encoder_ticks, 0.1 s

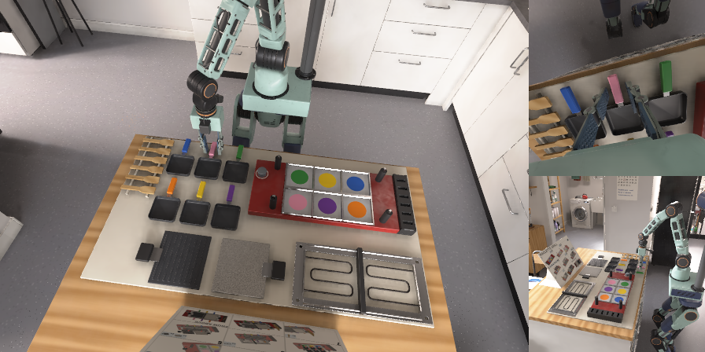R joints 9 15 -22 128 8 39 143, 347 -171 36, 0 0 -100, -2 100 0, 40. Torso joints 354. Base. Camera 1036 79 892, -57 -5 -82, -13 99 4
2145,2214,1802,3507,2143,2488,3674,40,354,0,0,2048

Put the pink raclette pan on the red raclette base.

2146,2218,1803,3509,2147,2481,3671,40,354,0,0,2048
